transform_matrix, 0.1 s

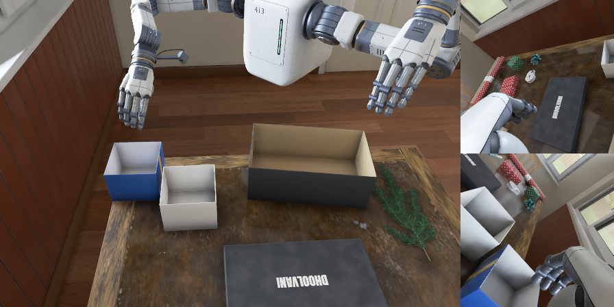R 523 -94 166, 35 1 -94, 66 71 25, 42, tips 15 18 124, 21 75 125, 4 75 125, -12 76 122, -27 78 109. L 300 439 362, 0 0 -100, -100 0 0, 96, tips 15 12 123, 21 -106 124, 4 -106 125, -13 -107 122, -28 -104 102. Camera 960 618 732, -57 -51 -65, -66 75 0
right matrix: -0.664 0.663 0.346 0.523 0.709 0.705 0.009 -0.094 -0.238 0.251 -0.938 0.166; gripper: 0.042; thumb: 0.015 0.018 0.124; index: 0.021 0.075 0.125; middle: 0.004 0.075 0.125; ring: -0.012 0.076 0.122; little: -0.027 0.078 0.109
left matrix: 0.000 -1.000 0.000 0.300 -1.000 0.000 0.000 0.439 0.000 0.000 -1.000 0.362; gripper: 0.096; thumb: 0.015 0.012 0.123; index: 0.021 -0.106 0.124; middle: 0.004 -0.106 0.125; ring: -0.013 -0.107 0.122; little: -0.028 -0.104 0.102

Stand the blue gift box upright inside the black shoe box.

right matrix: -0.664 0.663 0.345 0.524 0.709 0.705 0.009 -0.095 -0.237 0.251 -0.938 0.158; gripper: 0.043; index: 0.021 0.076 0.125; middle: 0.004 0.076 0.125
